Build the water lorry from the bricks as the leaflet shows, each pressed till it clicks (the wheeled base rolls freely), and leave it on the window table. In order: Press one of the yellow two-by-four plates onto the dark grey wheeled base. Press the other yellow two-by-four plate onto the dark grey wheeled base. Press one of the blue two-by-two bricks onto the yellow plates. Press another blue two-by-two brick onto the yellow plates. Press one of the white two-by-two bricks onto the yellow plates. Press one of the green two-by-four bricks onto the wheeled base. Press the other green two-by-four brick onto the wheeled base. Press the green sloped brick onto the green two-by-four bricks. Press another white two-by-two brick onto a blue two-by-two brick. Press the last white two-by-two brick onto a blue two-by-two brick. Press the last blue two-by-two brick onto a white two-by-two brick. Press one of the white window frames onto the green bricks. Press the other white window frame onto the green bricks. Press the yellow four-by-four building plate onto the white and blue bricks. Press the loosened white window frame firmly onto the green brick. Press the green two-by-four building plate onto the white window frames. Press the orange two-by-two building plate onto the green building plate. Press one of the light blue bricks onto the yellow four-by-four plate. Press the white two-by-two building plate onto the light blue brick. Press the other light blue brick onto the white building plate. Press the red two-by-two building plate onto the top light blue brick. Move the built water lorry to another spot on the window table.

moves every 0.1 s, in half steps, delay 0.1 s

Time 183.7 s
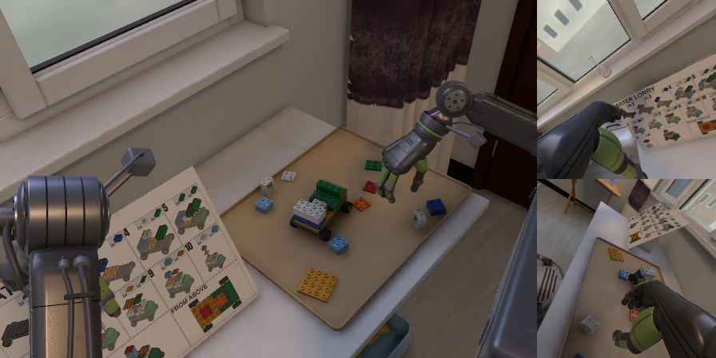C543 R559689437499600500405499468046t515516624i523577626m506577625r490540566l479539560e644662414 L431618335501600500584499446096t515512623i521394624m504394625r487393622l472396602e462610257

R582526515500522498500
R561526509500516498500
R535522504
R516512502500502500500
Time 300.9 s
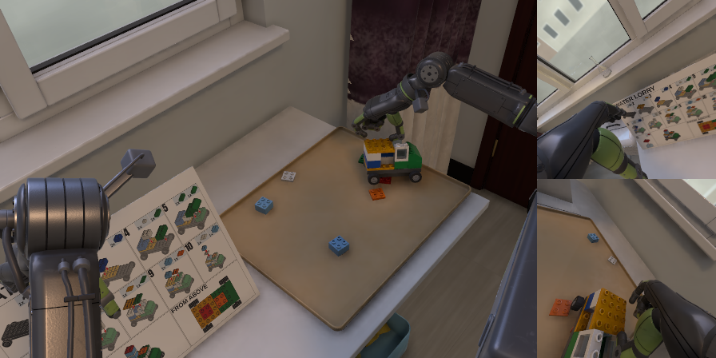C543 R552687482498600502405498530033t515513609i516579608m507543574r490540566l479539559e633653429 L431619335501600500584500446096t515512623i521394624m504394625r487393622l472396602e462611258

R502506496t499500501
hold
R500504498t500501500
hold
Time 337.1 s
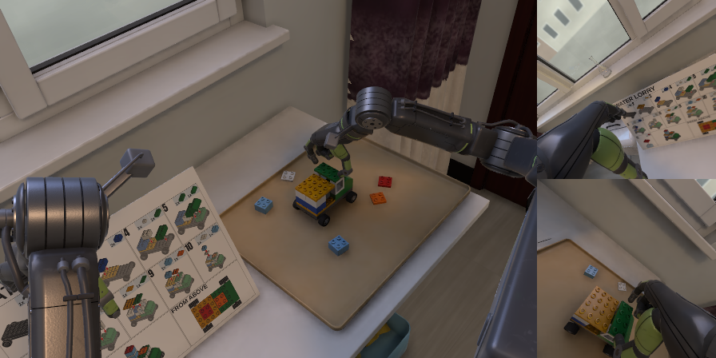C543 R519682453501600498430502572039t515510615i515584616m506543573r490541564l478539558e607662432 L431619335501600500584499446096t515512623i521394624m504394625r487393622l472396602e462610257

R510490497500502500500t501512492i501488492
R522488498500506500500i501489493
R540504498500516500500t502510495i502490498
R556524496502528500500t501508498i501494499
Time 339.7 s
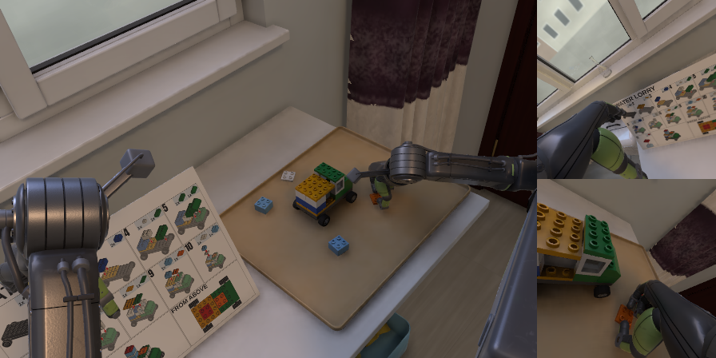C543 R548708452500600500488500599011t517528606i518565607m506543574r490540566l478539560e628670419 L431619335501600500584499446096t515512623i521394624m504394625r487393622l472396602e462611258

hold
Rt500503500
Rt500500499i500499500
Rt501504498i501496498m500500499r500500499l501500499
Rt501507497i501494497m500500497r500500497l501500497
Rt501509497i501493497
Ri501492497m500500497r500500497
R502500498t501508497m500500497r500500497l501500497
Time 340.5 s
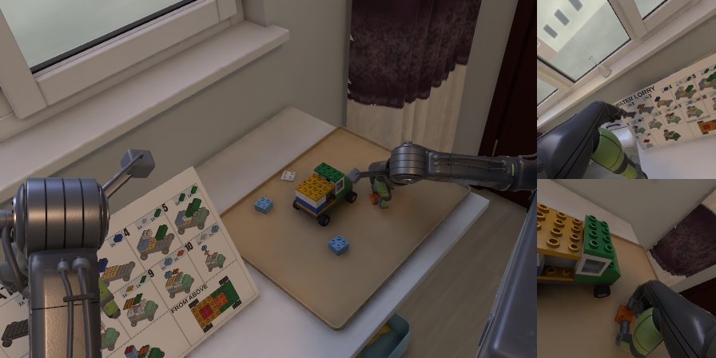C543 R548708452500600500488500599008t517530606i518563607m506543571r490540564l479539557e628670419 L431619335501600500584499446096t515512623i521394624m504394625r487393622l472396602e462611258

R502494498m500500497
R502486500
R500472500t501509497i502492497m500500497r500501497l500500498
R500456498
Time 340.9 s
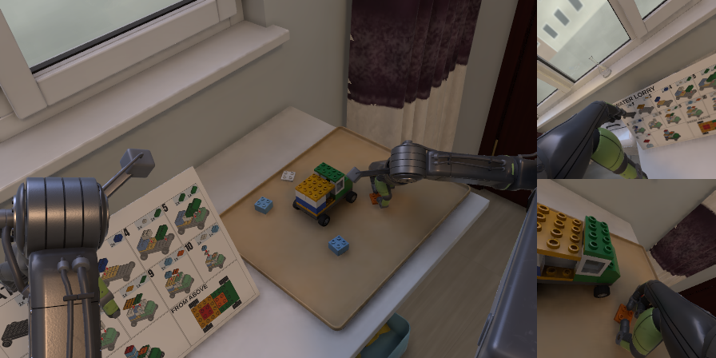C543 R548707452500600500488500599007t518531606i518563607m506543568r490540561l479539555e628670419 L431619335501600500584499446096t515512623i521394624m504394625r487393622l472396602e462611258

R500432498500498500500
R496412500500494500500t500508496i501491496m500500497r500501498l500501498
R480412502500480500500t500507496i500492496r500501498
R460426502500466500500t500504498i500495498m500501498
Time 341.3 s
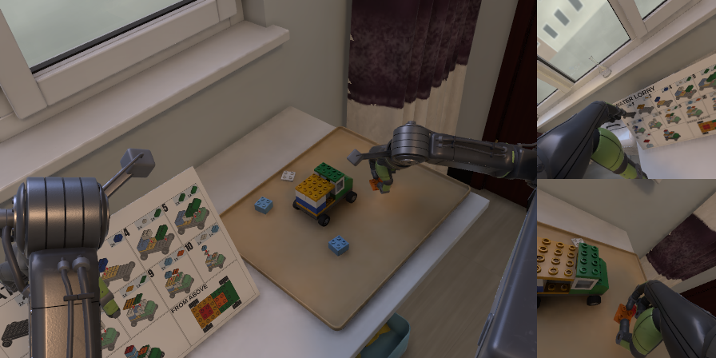C543 R548693452500600500486500599007t518531607i519563608m506543566r490541558l479539553e626666423 L431619335501600500584499446096t515512623i521394624m504394625r487393622l472396602e462611258

R446444502500456500500t500505497m500501499r500501499l500501499
R438462503500454500500
R432474504500454502500t500506497i501494497m500501499r499501499l500501499
R428482502498456502500t500507497i501493497
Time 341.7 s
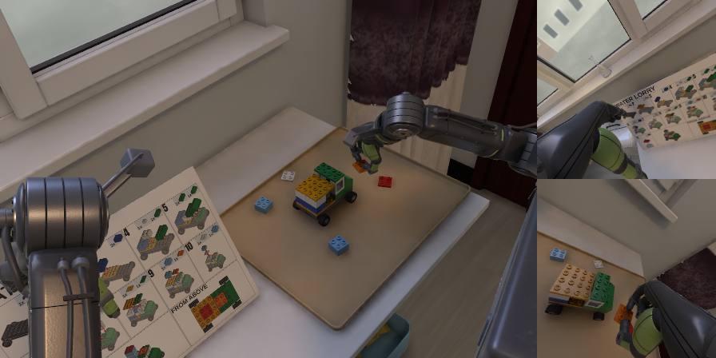C543 R537681453501600500457500590007t517531607i518562608m506544563r490542557l478541551e618662430 L431619335501600500584499446096t515512623i521394624m504394625r487393622l472396602e462611258

R432492502500464502500t501508496i502492496
R442500502500474502500
R464510500500484500500t501509496i502491496
R488514499
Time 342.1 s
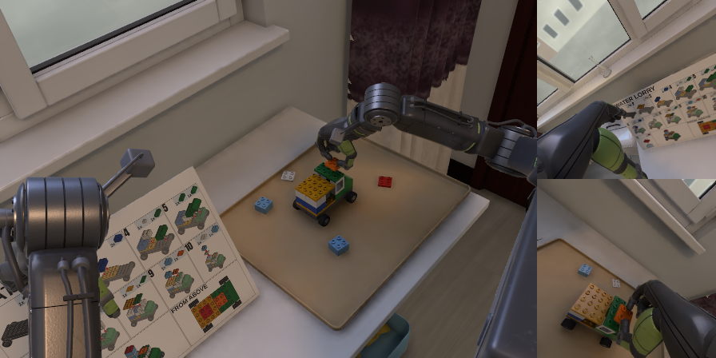C543 R522679454500600500434500575008t518531607i518562608m506545563r490543556l478541551e608662432 L431619335501600500584499446096t515512623i521394624m504394625r487393622l472396602e462611257

R500510500
Rt500507497i501493497
Rt500504498i500495497
Rm500500501l500500501
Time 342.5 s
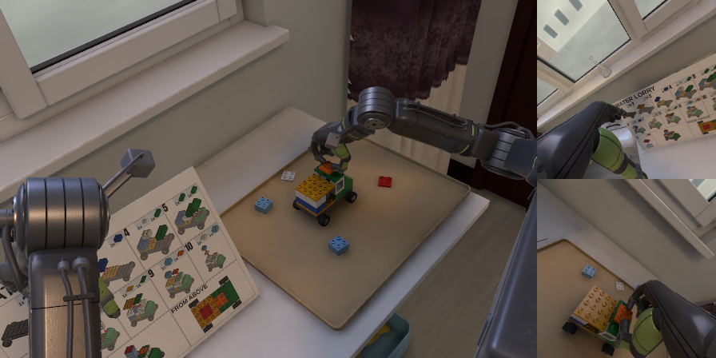C543 R520681454500600500432500573008t518531607i518562608m506545563r490543556l478541551e607663431 L431619335501600500584500446096t515512623i521394624m504394625r487393622l472396602e462611257

Rr500500501
R502500500i501495498
R502502500502498500500
R502502500t500505498l501500500
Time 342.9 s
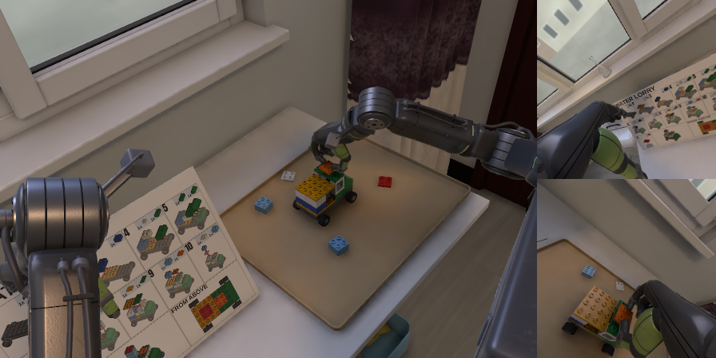C543 R520682454500600500432500573008t518531607i518562608m506545563r490543557l478541551e607663431 L431619335501600500584499446096t515512623i521394624m504394625r487393622l472396602e462611257

hold
R502500498i501494497r500501499
R502502498500498500500
R500500500500496502500t500506498m500500499
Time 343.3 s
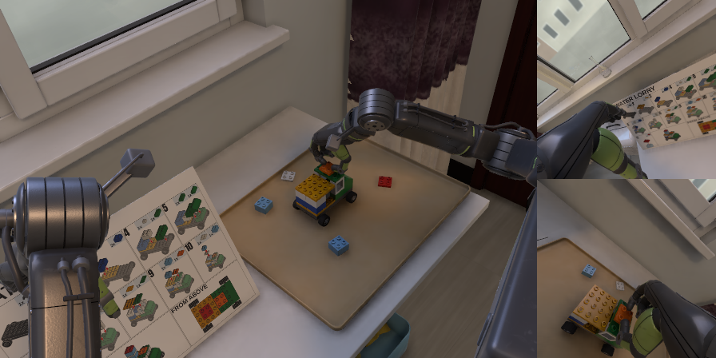C543 R520682454501600501431500572008t517531607i518562608m506545563r490543557l478542551e608663431 L431619335501600500584499446096t515512623i521394624m504394625r487393622l472396602e462611257

R500498500500494502500
R502498500502502500500t500506497
R504500498500512500500i501494497
R502500498500506500500t500507497
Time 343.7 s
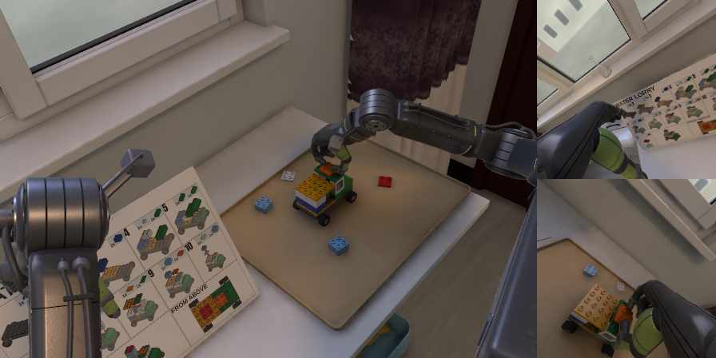C543 R520683454500600501430499571008t517531607i518562608m506545563r490543556l478541551e608663431 L431619335501600500584499446096t515512623i521394624m504394625r487393622l472396602e462611257

R500502498500496500500t501507497
Ri501493497
R502504500t501508496i501492496
Rt501509496
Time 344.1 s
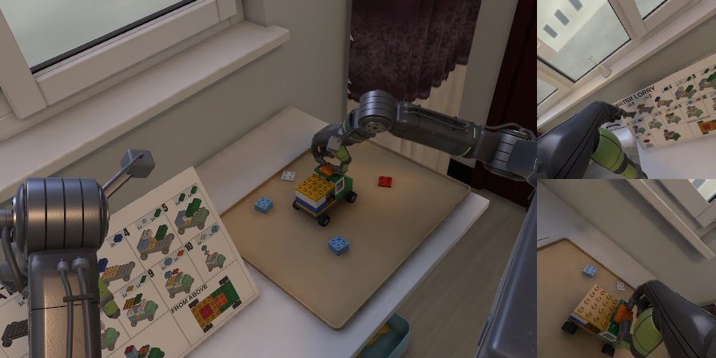C543 R520683454500600501431499572008t517531607i518562608m506545563r490543556l478541551e608663431 L431619335501600500584499446096t515512623i521394624m504394625r487393622l472396602e462611257

Ri502491496
hold
Rl500500499
hold
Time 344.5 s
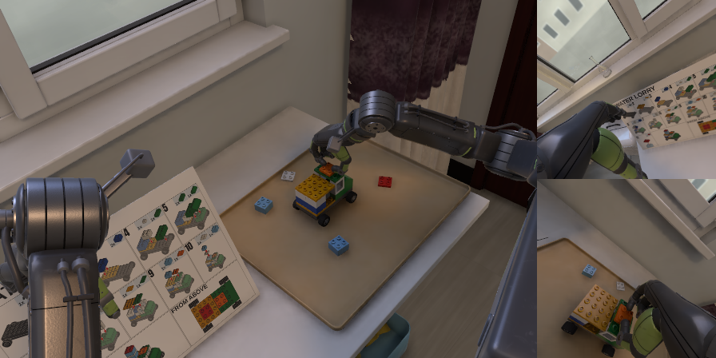C543 R520683454500600501431499572008t517531607i518562608m506545563r490543556l478541551e608663431 L431619334501600500584499446096t515512623i521394624m504394625r487393622l472396602e462611257

R502504500t501511495i501490495
R502510500498500498500t501512495i502489495
R502518500496500496500i502489494
R500526500495500492500
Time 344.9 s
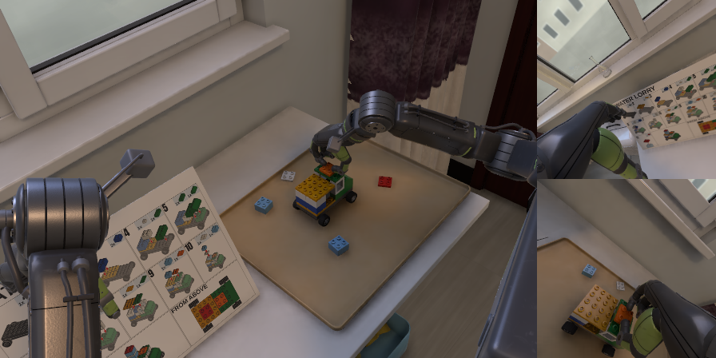C543 R520683454500600501431499572008t517531607i518562608m506545563r490543556l478541550e608663431 L431619334501600500584500446096t515512623i521394624m504394625r487393622l472396602e462611258

R500528500495500494500
R502528500500500500500i502489496
R504526500504500504500
R504514500e514498498
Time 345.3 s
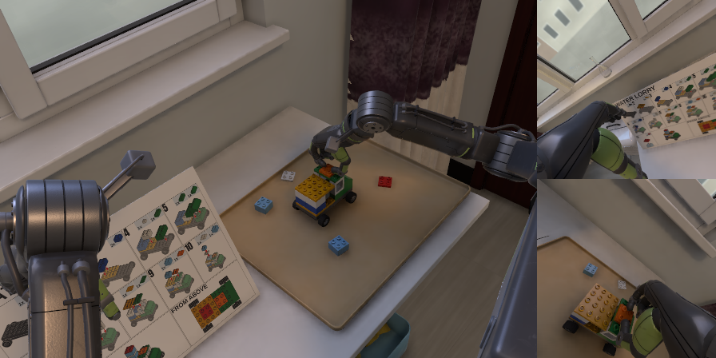C543 R520684454500600500431500572008t517530606i518562607m506545563r490543556l478541550e608664431 L431618334501600501584500446096t515512623i521394624m504394625r487393622l472396602e462611258

R502502502
R502500500
hold
hold
